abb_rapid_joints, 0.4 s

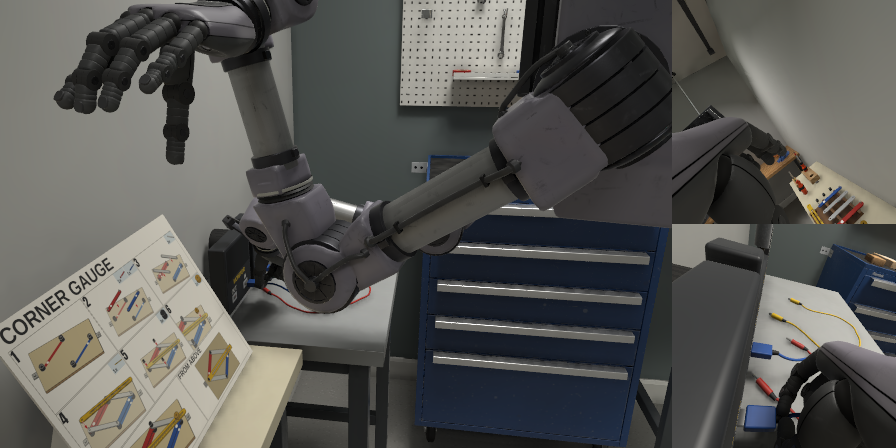R joints 32 -7 69 138 93 -75, 616 -217 44, 32 2 -95, -19 -98 -8, 0, tips 13 37 108, 21 50 110, 5 45 63, -12 42 56, -28 40 52. L joints 48 -5 117 -81 -107 19, 406 406 496, 12 51 -85, -6 -85 -52, 96, tips 15 12 123, 26 -105 124, 5 -106 125, -16 -106 122, -40 -102 103. Torso joints 527. Base. Camera 94 790 571, 32 -89 -32, -94 -33 0
T_ROB_R: MoveAbsJ [32.2,-6.9,69.3,138.4,92.6,-74.6], vmax, fine, tool0;
T_ROB_R: g_MoveTo 0.0;
T_ROB_R: Set_thumb [13.5,37.4,108.2];
T_ROB_R: Set_index [21.1,50.3,109.5];
T_ROB_R: Set_middle [5.0,44.8,63.1];
T_ROB_R: Set_ring [-11.7,42.4,56.0];
T_ROB_R: Set_little [-27.7,40.2,51.6];
T_ROB_L: MoveAbsJ [47.9,-4.6,117.5,-80.9,-106.6,19.3], vmax, fine, tool0;
T_ROB_L: g_MoveTo 96.0;
T_ROB_L: Set_thumb [15.0,12.0,123.1];
T_ROB_L: Set_index [25.9,-105.4,124.4];
T_ROB_L: Set_middle [5.0,-106.2,125.3];
T_ROB_L: Set_ring [-16.1,-106.4,121.7];
T_ROB_L: Set_little [-39.7,-102.0,103.2];
Set_torso [526.6];
Set_base [0.0,0.0,0.0];

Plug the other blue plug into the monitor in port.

T_ROB_R: MoveAbsJ [35.7,-7.1,64.1,138.6,91.1,-73.0], vmax, fine, tool0;
T_ROB_R: Set_thumb [18.0,54.4,97.6];
T_ROB_R: Set_index [20.1,33.4,96.7];
T_ROB_R: Set_middle [5.0,44.8,63.2];
T_ROB_R: Set_ring [-11.7,42.5,56.1];
T_ROB_R: Set_little [-27.7,40.2,50.6];
T_ROB_L: MoveAbsJ [48.1,-4.4,117.0,-80.7,-106.6,19.7], vmax, fine, tool0;
Set_base [0.1,0.0,0.0];
